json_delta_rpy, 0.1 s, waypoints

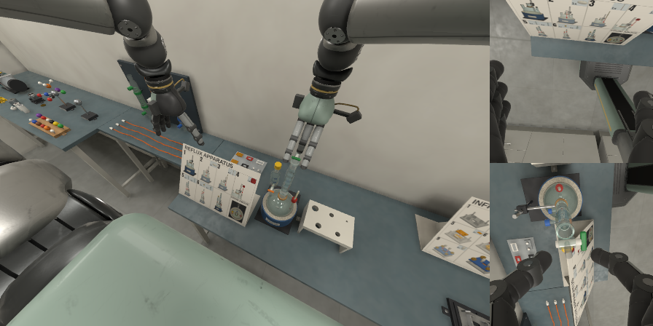R 513 33 496, -10 1 -100, -99 3 10, 40, tips 0 -30 145, 23 103 129, 0 28 146, -23 102 129. L 399 394 488, 0 0 -100, 0 -100 0, 126, tips 0 76 145, 23 -74 147, 0 -74 147, -23 -74 147. Base. Camera 125 36 829, 57 27 -77, 43 -90 0

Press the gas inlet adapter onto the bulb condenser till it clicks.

{"right": {"position": {"x": -28.5, "y": -35.0, "z": 24.8}, "rotation": {"roll": 0.0, "pitch": -0.1, "yaw": 0.2}, "thumb": {"thumb_x": 0.0, "thumb_y": -1.1, "thumb_z": 0.5}, "index": {"index_x": 0.0, "index_y": -0.8, "index_z": 0.2}, "middle": {"middle_x": 0.0, "middle_y": 0.7, "middle_z": 0.6}, "ring": {"ring_x": 0.0, "ring_y": -0.5, "ring_z": 0.5}}, "left": {"position": {"x": 0.0, "y": -0.6, "z": 0.8}, "rotation": {"roll": 0.1, "pitch": 0.0, "yaw": 0.0}}, "base": {"forward": -0.4, "left": -0.8, "turn_left": 0.0}}
